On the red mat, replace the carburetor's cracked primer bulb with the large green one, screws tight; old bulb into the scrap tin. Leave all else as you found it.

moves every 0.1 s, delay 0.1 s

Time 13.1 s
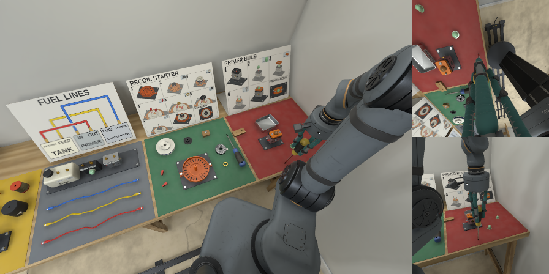C557 R599653339500600500577500437034e576541301

R500501500500500501481
hold
hold
hold
hold
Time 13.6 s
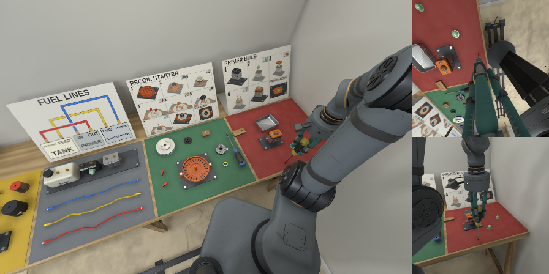C557 R599654339500600500577501437033e576541301

R500501500
R500502500
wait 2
R500496500
R500488500
R500478500
R500472501500503500500
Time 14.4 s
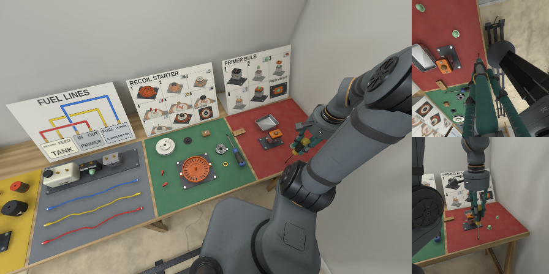C557 R599649338500600500577501437033e574540298

R500475504500509500500
R499482507499516500500
R498489510499525500500
R497492514500533500500
R496492516500540499500
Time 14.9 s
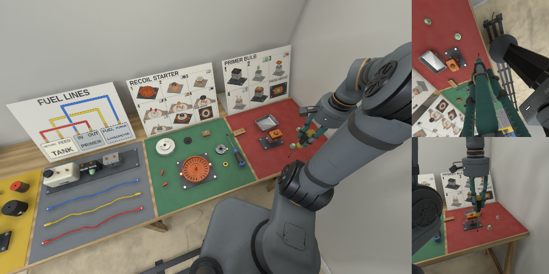C557 R598640342500600500555500417033e571540298

R496491517500545499500
R496491518500547500500
R496492518500547500500
R496492518500547499500
R496491519500547499500
